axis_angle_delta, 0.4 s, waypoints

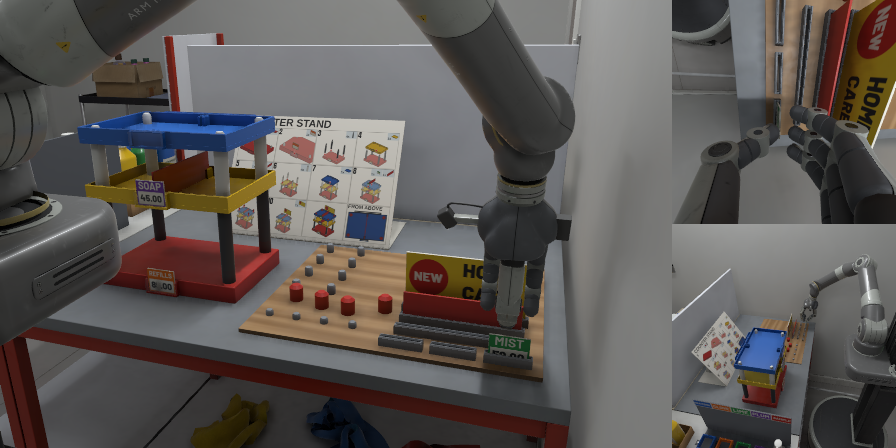R 418 -516 103, 18 1 -98, 98 -1 18, 11, tips 0 -18 176, 30 16 178, 0 16 178, -30 16 178. Base. Camera -369 -525 491, 90 30 -33, 31 -95 -1

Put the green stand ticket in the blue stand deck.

position: 0.0 -0.6 -1.8; rotation: -0.94 -0.24 0.24 0.6; gripper: 1.0; thumb: 0.0 0.0 0.0; index: 0.0 -0.1 -0.1; middle: 0.0 0.0 0.0; ring: 0.0 0.0 0.0
base: 0.0 0.0 0.0
